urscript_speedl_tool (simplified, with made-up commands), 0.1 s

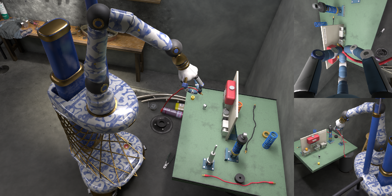R 239 917 808, 51 84 -18, -61 50 61, 6, tips 0 -11 146, 11 5 147, -9 5 147. Base. Camera 1923, 0 77 64, 100 0 0

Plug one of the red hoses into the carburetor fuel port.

speedl(in_tool([-0.177, 0.144, 0.112, -0.20, -0.28, -0.49]), a=5)
rq_move(255)
set_thumb([0.000, 0.000, 0.000])
set_index([0.000, 0.000, 0.000])
set_middle([0.000, 0.000, 0.000])
set_base([0.000, 0.000, 0.00])
